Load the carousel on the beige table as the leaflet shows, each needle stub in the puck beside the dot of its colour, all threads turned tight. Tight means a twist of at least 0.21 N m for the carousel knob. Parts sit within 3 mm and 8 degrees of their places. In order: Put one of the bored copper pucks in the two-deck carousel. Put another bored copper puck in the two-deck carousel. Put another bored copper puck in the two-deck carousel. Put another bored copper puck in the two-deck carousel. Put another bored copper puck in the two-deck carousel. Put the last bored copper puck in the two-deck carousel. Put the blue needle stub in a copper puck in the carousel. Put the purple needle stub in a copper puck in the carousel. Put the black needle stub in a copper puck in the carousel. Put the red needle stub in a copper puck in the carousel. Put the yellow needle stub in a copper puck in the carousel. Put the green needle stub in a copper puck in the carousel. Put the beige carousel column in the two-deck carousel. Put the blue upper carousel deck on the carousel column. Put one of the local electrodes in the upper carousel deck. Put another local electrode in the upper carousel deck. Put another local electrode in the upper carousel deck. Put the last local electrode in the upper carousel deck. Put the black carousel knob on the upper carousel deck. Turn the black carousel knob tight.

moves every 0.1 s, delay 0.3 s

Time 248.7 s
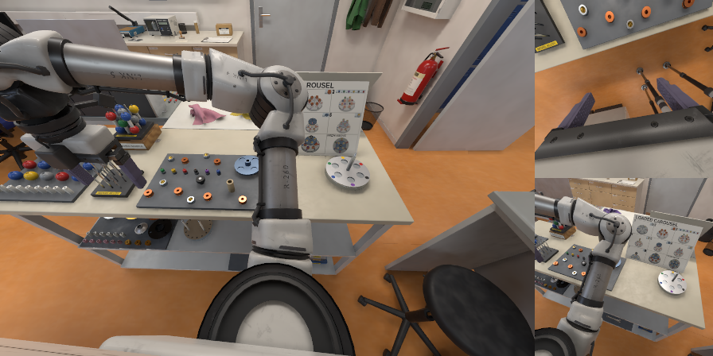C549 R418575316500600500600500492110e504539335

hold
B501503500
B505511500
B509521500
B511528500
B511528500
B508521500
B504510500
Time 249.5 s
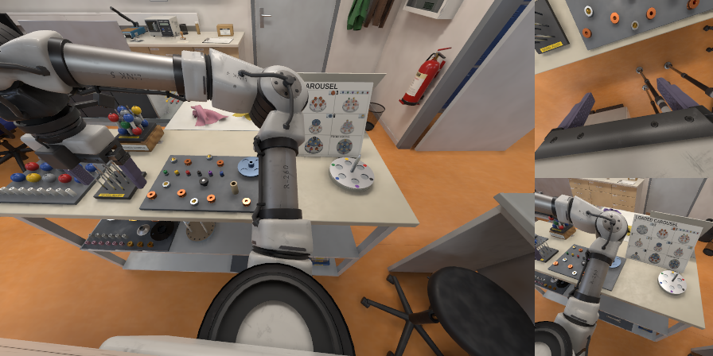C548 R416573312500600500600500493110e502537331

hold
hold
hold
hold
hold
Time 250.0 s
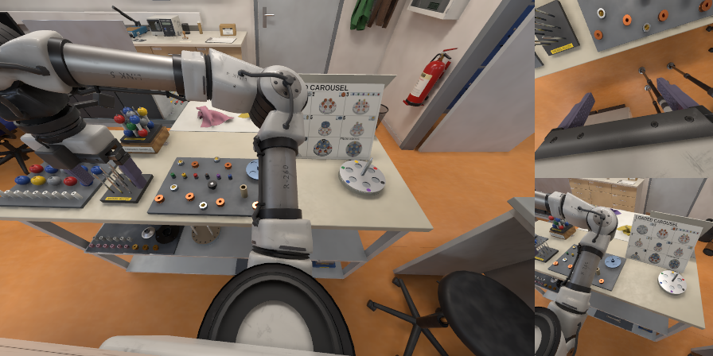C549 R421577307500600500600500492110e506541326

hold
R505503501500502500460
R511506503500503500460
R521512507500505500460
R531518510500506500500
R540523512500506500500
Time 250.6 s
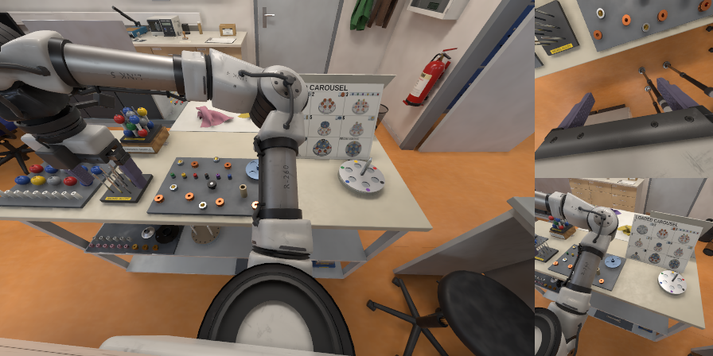C549 R421578307500600500600500490110e508541327

R545525513500506500460
R547527514500507500460
R547528514500507500470
R548528514500507499500
R548527514500506499500
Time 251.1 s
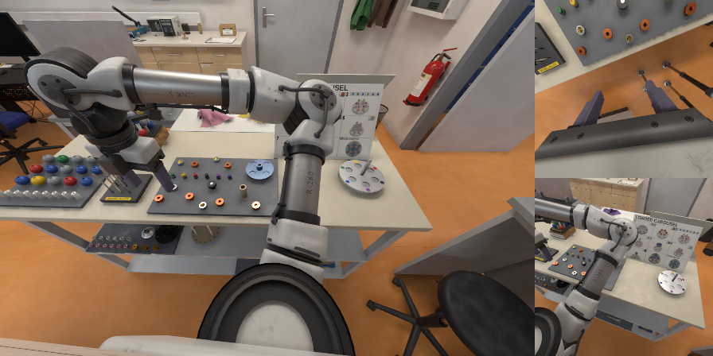C549 R439588313500600500598500480070e530549326

R548527514500506499500
R547527514500506500500
R547528515500507500500
R547528514500507499500
R546529514500507499500
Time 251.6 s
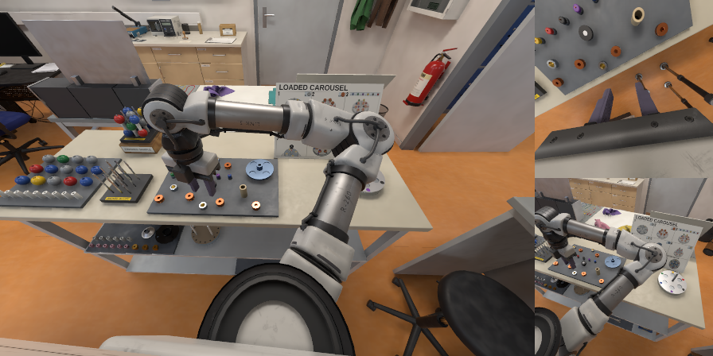C549 R466604321500600500595500468040e555562316

R543530513500506499500
R535529511501506500500
R526526508501506500500
R514520504500505500500
R506514501500503499500
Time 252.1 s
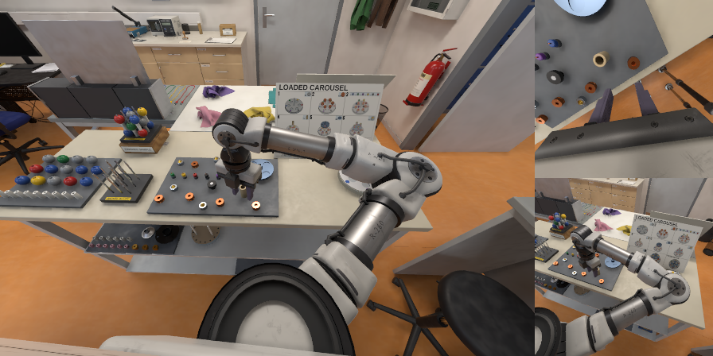C549 R487617327500600500591500458040e574574301

R501508500500502499500
hold
hold
hold
R499506501
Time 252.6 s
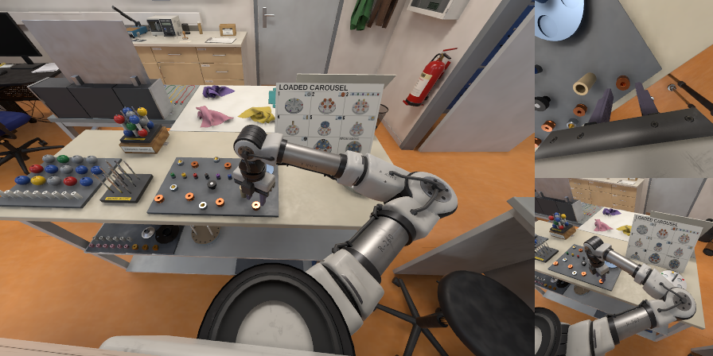C549 R492625329500600500588500452040e576577298

R499512501
R499516500500500501500
R499516499
R500514500
R500510500
R500505500
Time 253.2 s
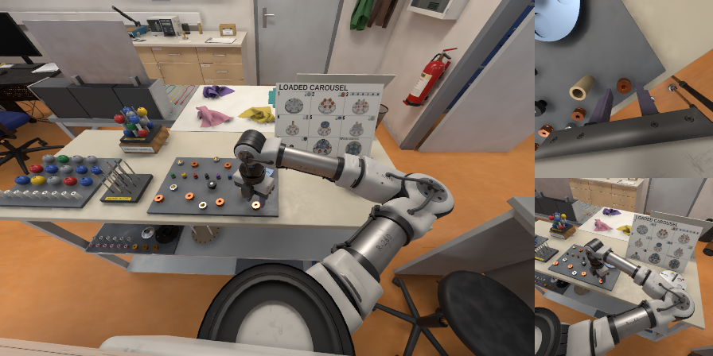C549 R492631329500600500588500452040e576580298

hold
hold
R500500500500500500460
hold
hold
hold
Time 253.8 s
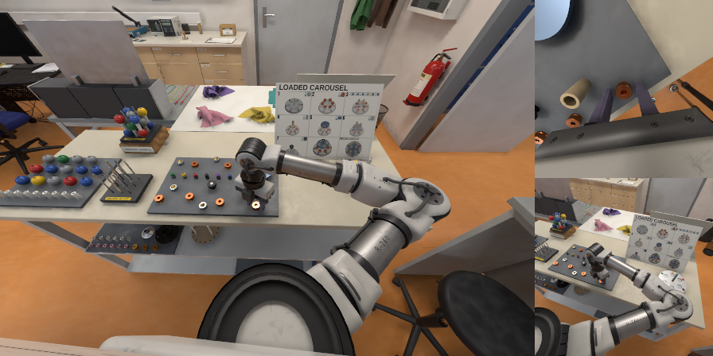C549 R491634329500600500588500452040e576581298

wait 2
R500499500
R500494500500501500500
R503487501500502500500
R512477506500503500500
R523471511500504500500
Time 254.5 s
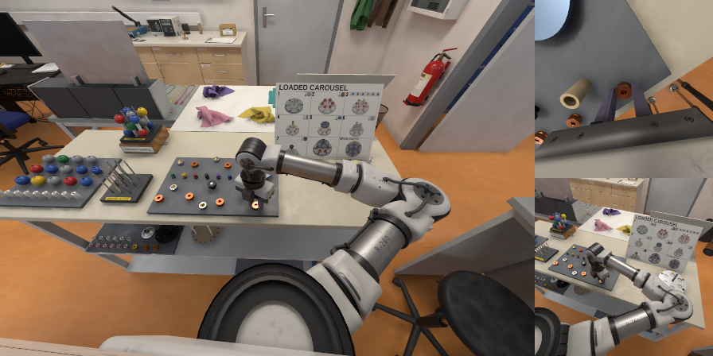C549 R491634329500600500588500452027e576581298

R536472517500504500500
R546476520500504499500
R551481523500504499500e516481469
R552485523500504500500e513479470
R553488524500504500500
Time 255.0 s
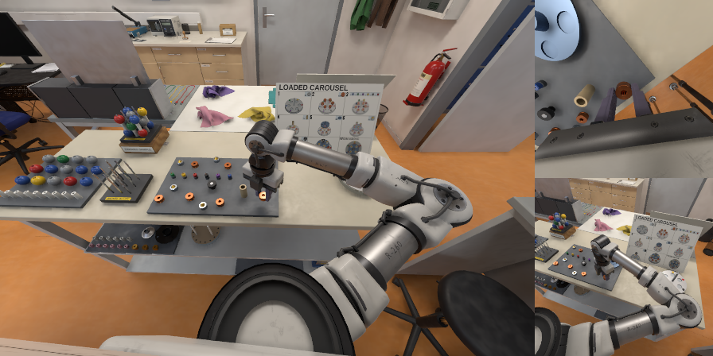C549 R502622334499600500585501447027e582575289

R553489524500505500500
R553489524500505499500
R553489523500504499500
R553489523500504499500e502488490
R553490524501504499500e500481492
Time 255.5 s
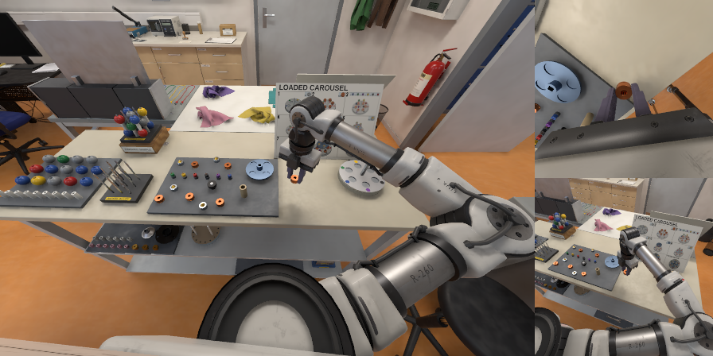C549 R532614348499600500580500440027e587570277

R553489524501504499500e498484498
R553489523500504500500
R553490522500504500500
R553490521500505499500
R554489519500505499500
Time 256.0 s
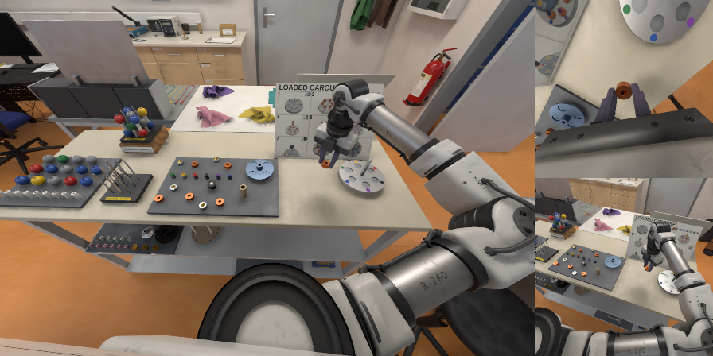C549 R556609359500600500576500435027e587564275

R554489517500504499500
R553491513500504499500
R550495509500504499500
R543505505501504499500
R534518503501504499500
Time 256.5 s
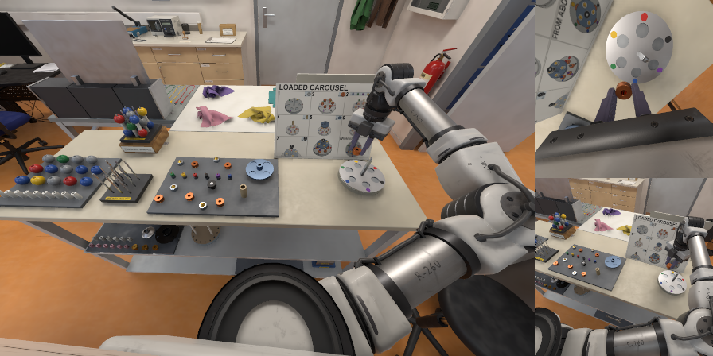C549 R584603369499600500571500429027e584562281

R525536502500504499500
R517547501500504500500
R509548501500504500500
R504540500500504500500
R501528500500503500500
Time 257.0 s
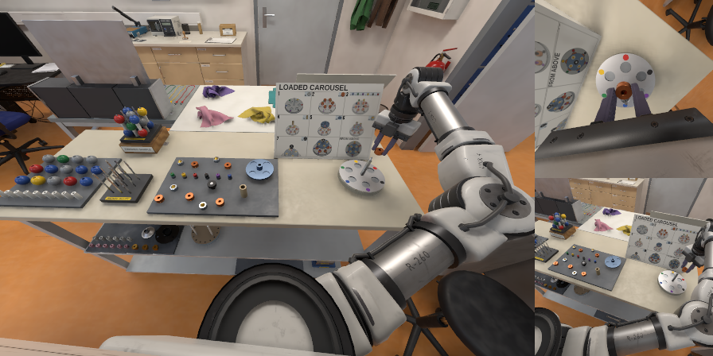C549 R603612371500600500565500424027e584568283

R500518500500502500500
R500508500
hold
hold
hold
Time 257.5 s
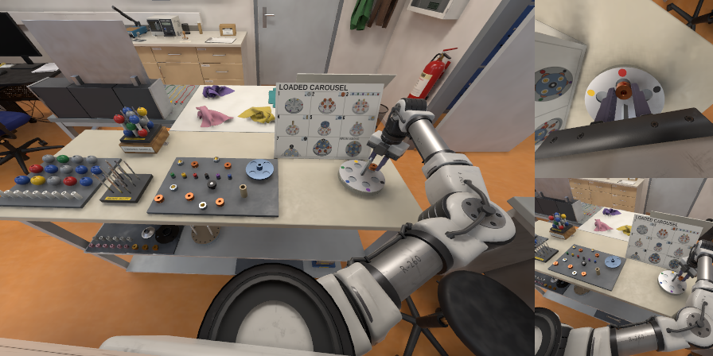C549 R604628371500600500561500421027e585575283

R500502501501501500500
R500505502
R500506501
R499505501
R500503500
R500503500
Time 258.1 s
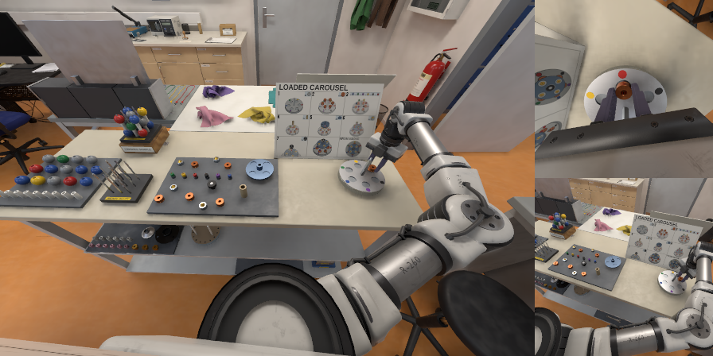C549 R605629371500600501560501420027e585576283

hold
hold
R500501500500500500513
hold
hold
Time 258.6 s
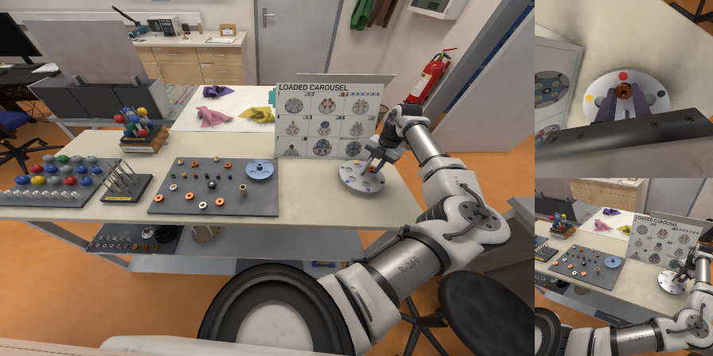C549 R604631372500600501560501420027e585576283

hold
R500500500
hold
R500498500
R500494500
R499487500
R495477502
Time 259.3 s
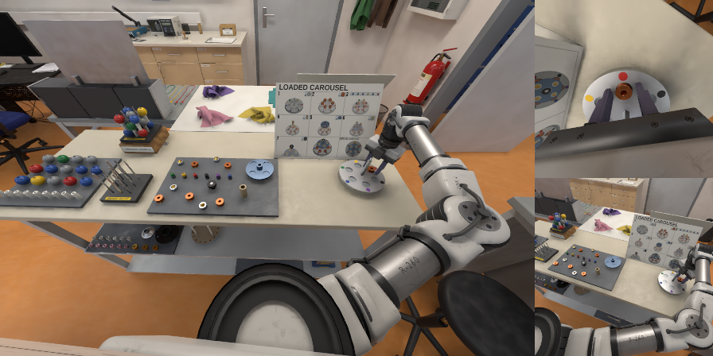C549 R604631371500600501560501420040e585576283

R490470506
R478471512
R467478518
R456489522
R451497523
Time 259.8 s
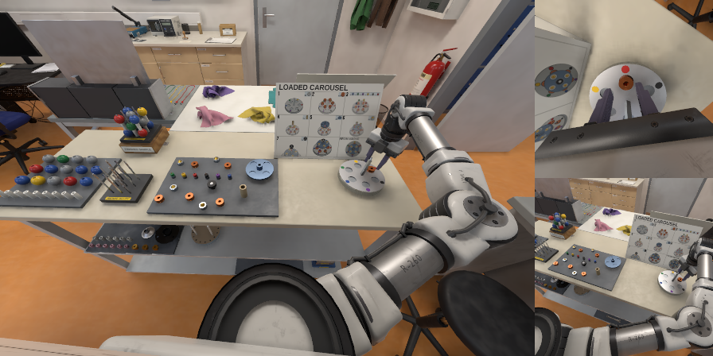C549 R602621373500600501560501420040e584570285

R447501519
R445502514
R444502509
R443502506
R442502502
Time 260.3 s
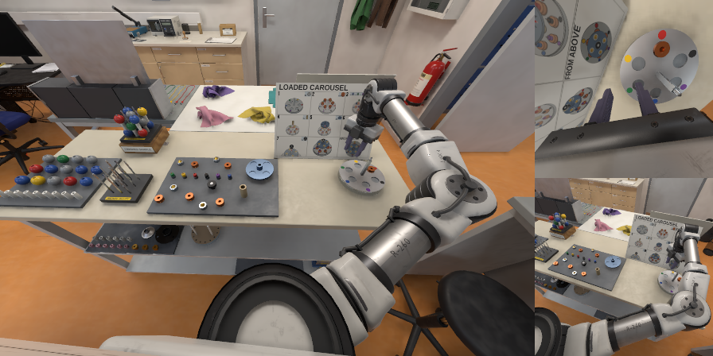C549 R575617383500600501560501420040e579569293

R443502500
R443502498
R443502497
R442502496
R443502496e486503518
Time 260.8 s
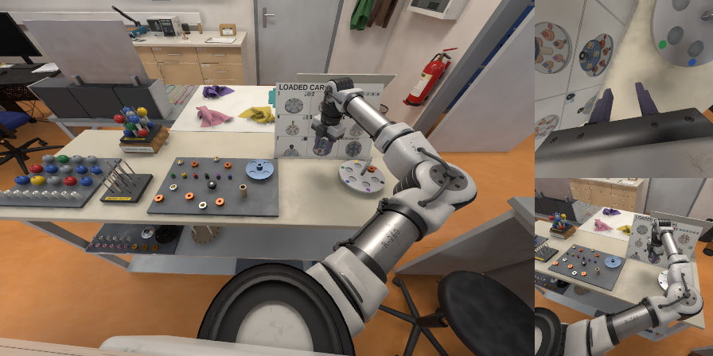C549 R545618384500600501560501420040e575568298

R443502497
R443503497
R442502496
R442502496
R443502496
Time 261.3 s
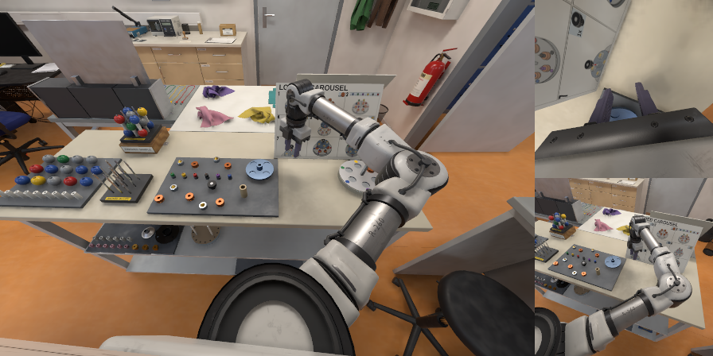C549 R516620382500600501560501420040e567569307

R443503496
R443503496
R443503496
R444505496
R446507496
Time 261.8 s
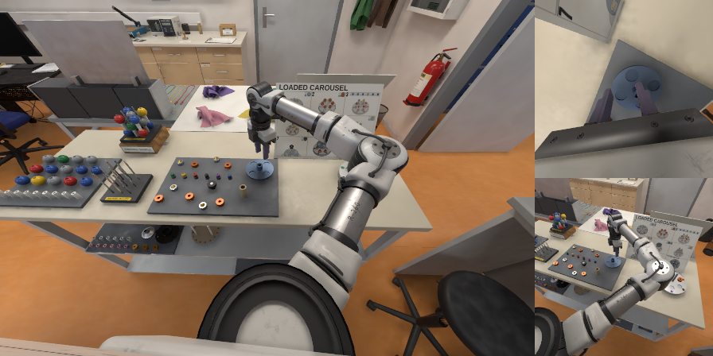C549 R487621380500600500560500420040e553568319

R454510497
R465512498
R480514499
R492512500
R499507500
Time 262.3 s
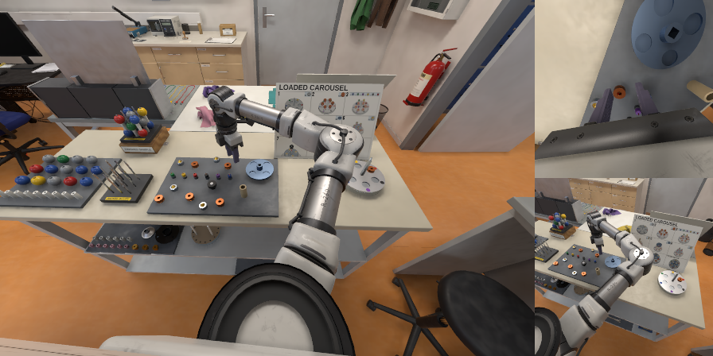C549 R462625378500600500560500420040e537569328

hold
hold
hold
R500506500
R500512500
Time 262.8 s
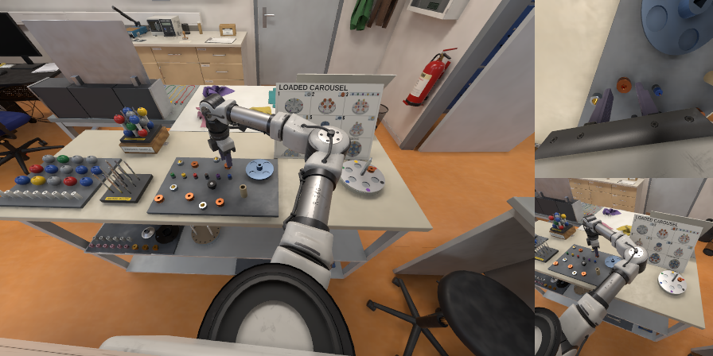C549 R460628378500600500560501420040e536571329

R500514500
R500511501
hold
R500502500
hold
hold
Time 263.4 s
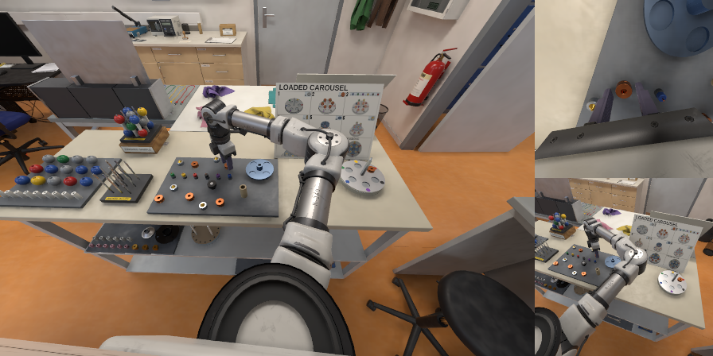C549 R460633378500600500560501420040e536573329

R500500500500499500460
hold
hold
hold
hold
hold
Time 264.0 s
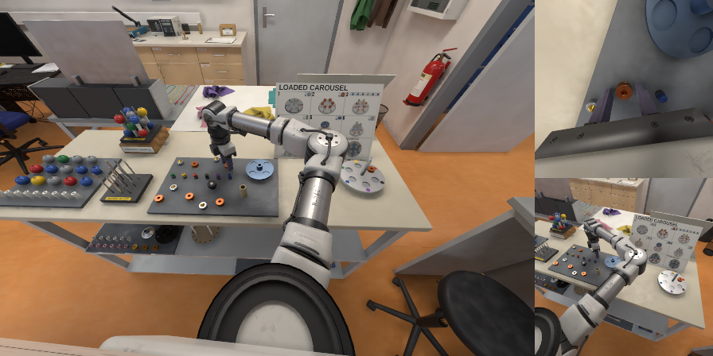C549 R460634378500600500561501421035e536574329

R500499500
R501494500
R502487500
R508478499
R516472497
R531473494
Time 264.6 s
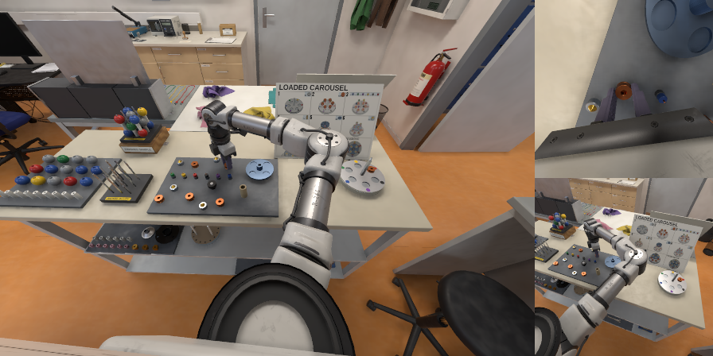C549 R460632378500600500561501421027e536572329

R542478492500499500500
R551486490
R554492490499499500500e540501475
R555497490
R554500490
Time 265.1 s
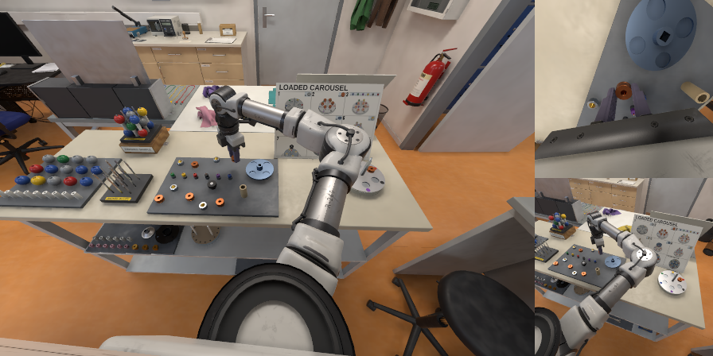C549 R477620375499600501562501421027e550566321

R555501489500499499500
R555501489
R555501489
R555502489
R555502489500499500500
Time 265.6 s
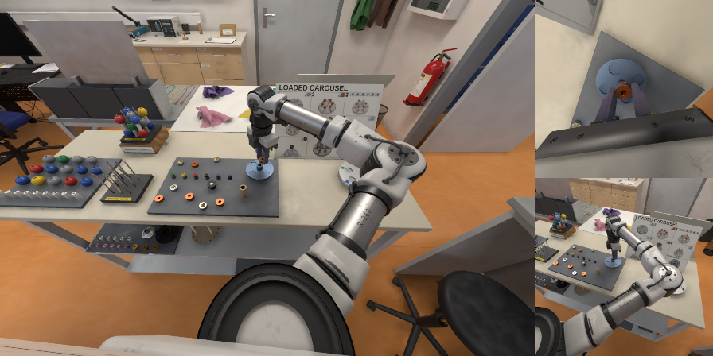C549 R503616373500600501562501422027e567564308

R555501489
R555501489
R555501490
R555501490499499499500
R555501489
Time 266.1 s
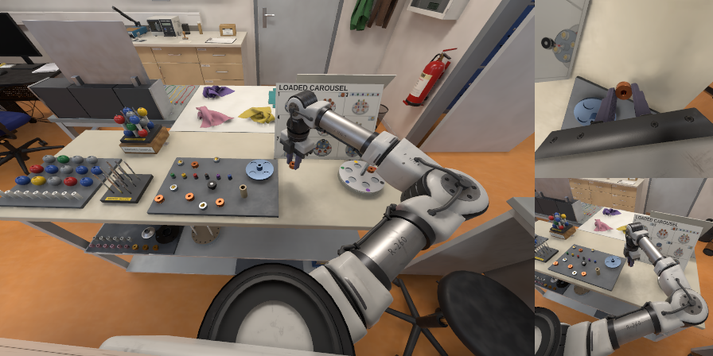C549 R531617367499600501563501422027e579566290

R554502489500499500500
R555502489e510508474
R555502489
R554503489
R553504489499499499500
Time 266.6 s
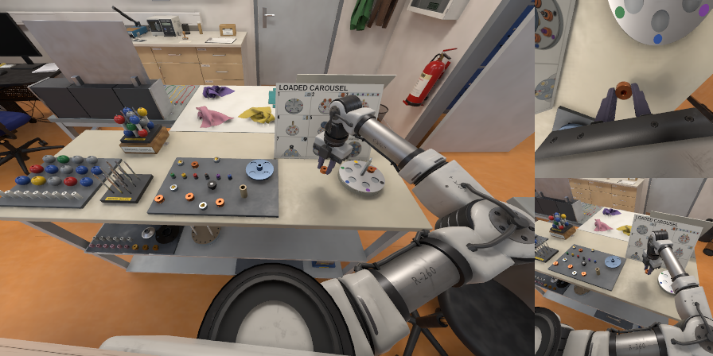C549 R556618362499600501564501423027e586568275

R551506490
R545509491
R535512493500499500500
R520513496
R508511499
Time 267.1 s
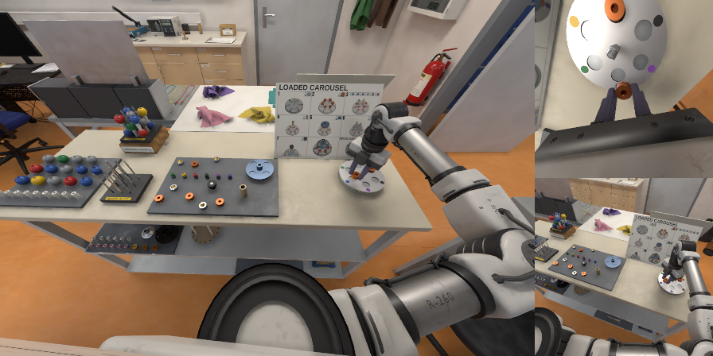C549 R585623354500600500566500424027e591574264

R501506500
R500502500
hold
hold
R500502500
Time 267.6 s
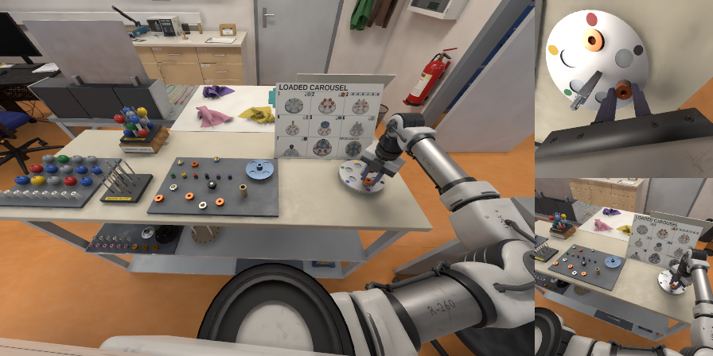C549 R593628353500600500566500425027e591576262

R500505500
R500506500
R500505500501500500500
R500504500
R500504500
hold
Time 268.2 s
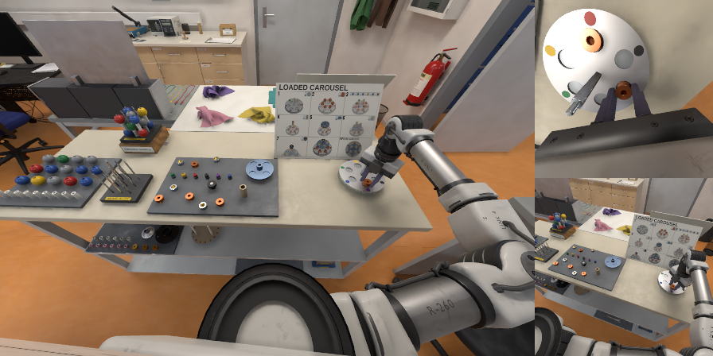C549 R593630353500600500566500425027e592577262

hold
hold
R500500500500500500513
hold
hold
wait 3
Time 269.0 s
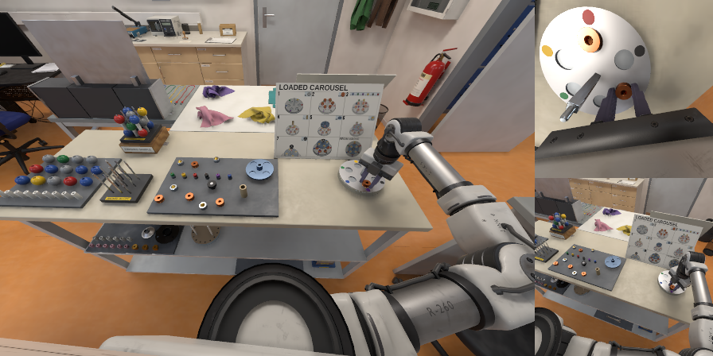C549 R593631353500600501566501425027e592577262

R500497500
R500492500
R494487499
R483484497500501500500
R469484495
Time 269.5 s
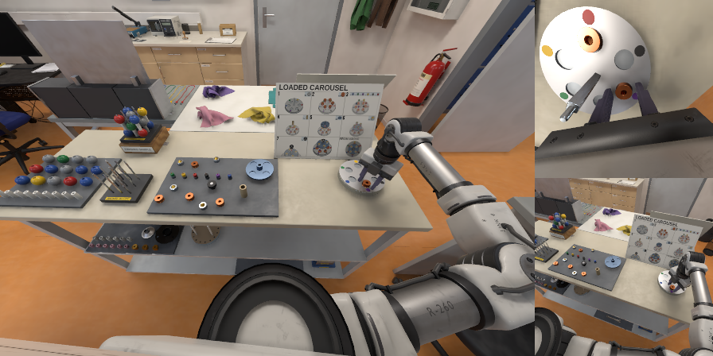C549 R593630353500600501566501425040e592577262

R457486494500502500500
R449490493500502500500
R446493493499502500500
R445495493500502500500
R444495492500502500500
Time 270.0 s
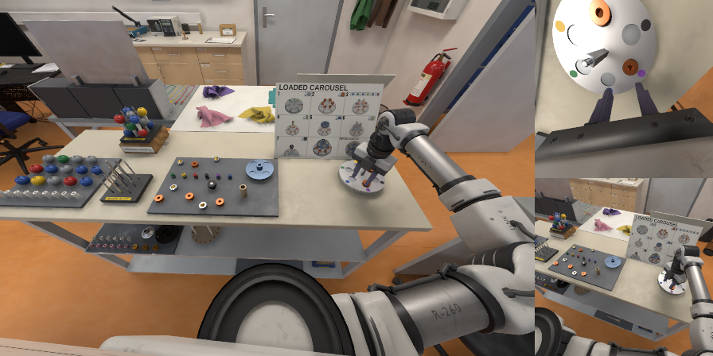C549 R576623350500600501564501423040e592573261

R444496492500502501500
R444496493500503501500e496499517
R444496493
R444496492500502501500
R445496492500502501500
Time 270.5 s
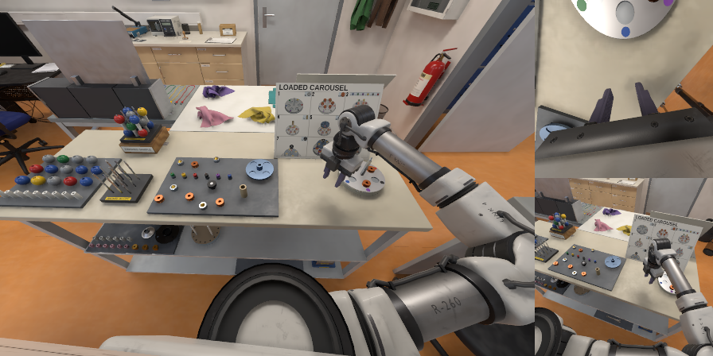C549 R551621346500600501562500421040e590570266

R445496492499502500500
R444496492499502500500
R444496492500502500500
R444496492500502501500
R445496492500502501500
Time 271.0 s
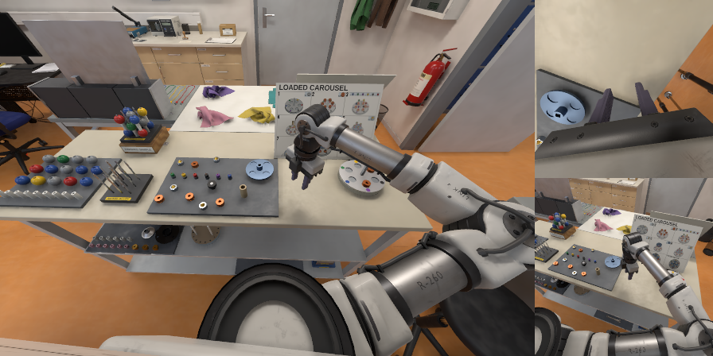C549 R519619342501600500558500419040e585567280

R444497492500502501500
R444497492500502501500
R444498492500502500500
R444500492500503500500
R446504492
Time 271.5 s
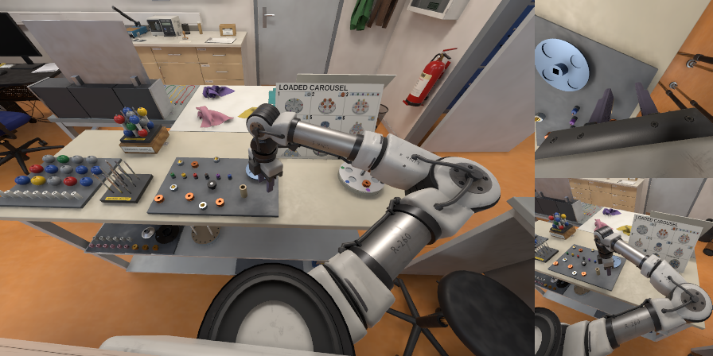C549 R491617337500600500555500416040e573561299

R449511493500502501500
R457518494500502501500
R470524495500502501500
R484523497500502501500
R494518499
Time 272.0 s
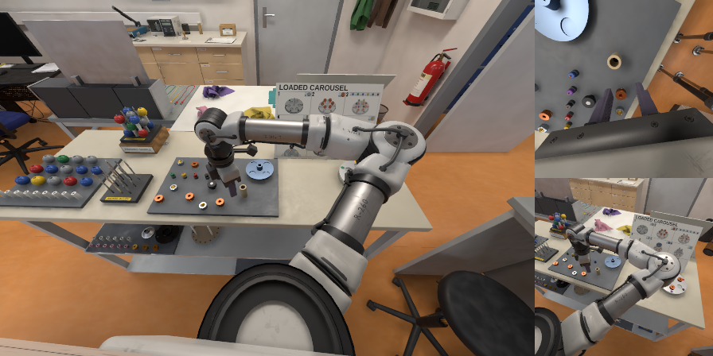C549 R466620334501600500552500414040e553559317

R499511500500501500500
R500505500
hold
hold
R500506500
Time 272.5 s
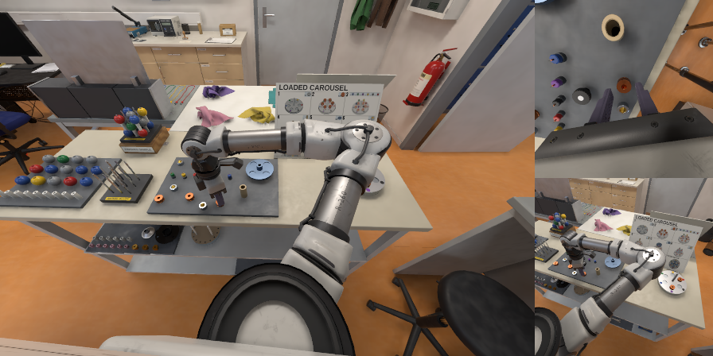C549 R460629333501600500549499413040e549562320

R500512500
R500513500
R500510500
R499506500
hold
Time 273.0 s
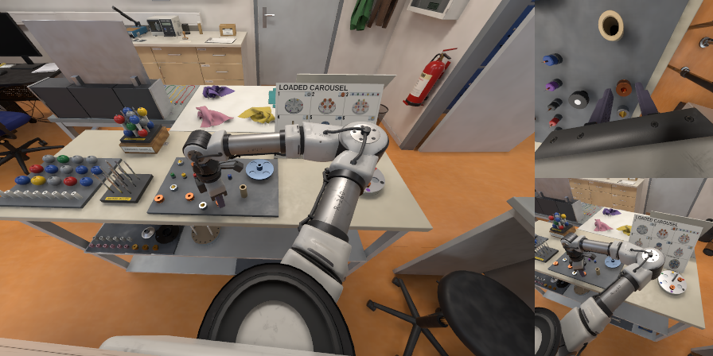C549 R460632333501600500549499413040e549564321

hold
hold
R501500500500500500460
hold
hold
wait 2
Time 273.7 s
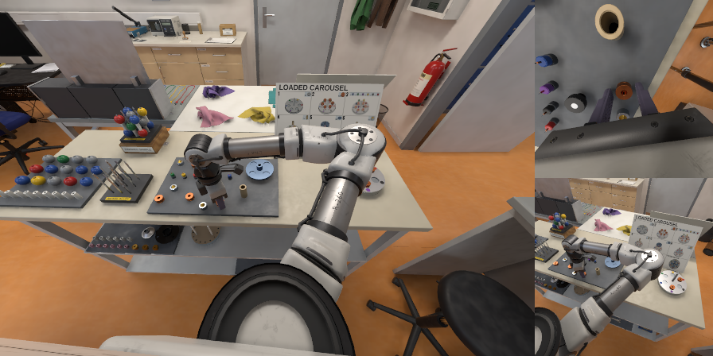C549 R460634333500600500549499413040e549565321

hold
R500497500
R500491500500501500500
R504483499
R511475497500501501500
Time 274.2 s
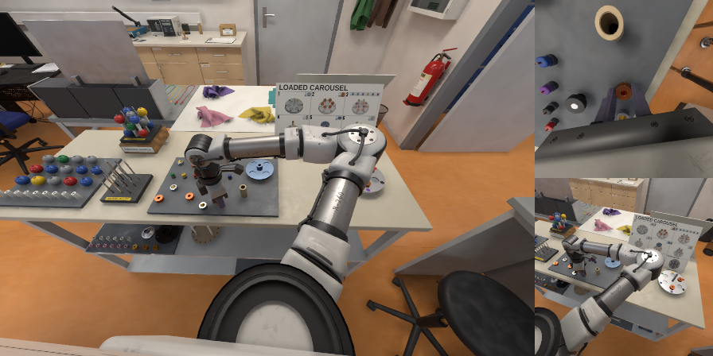C549 R460634333500600500549499413027e549565321

R523474493500501501500
R538480489500502500500
R548489488
R554496491500502500500
R556499497
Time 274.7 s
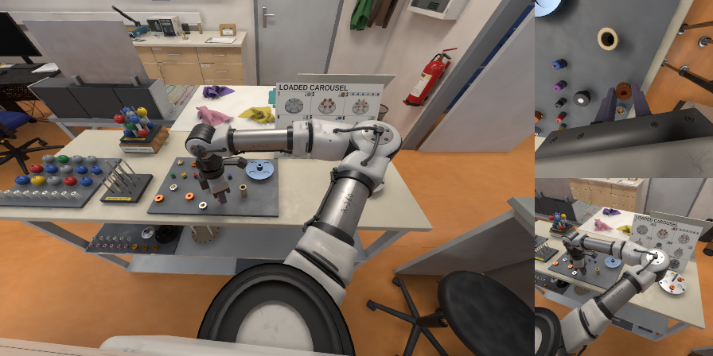C549 R467624331499600500548500412027e558560313

R558500504500502499500
R557500509
R556500512500502499500e527511458
R555500515
R555500517500502500500
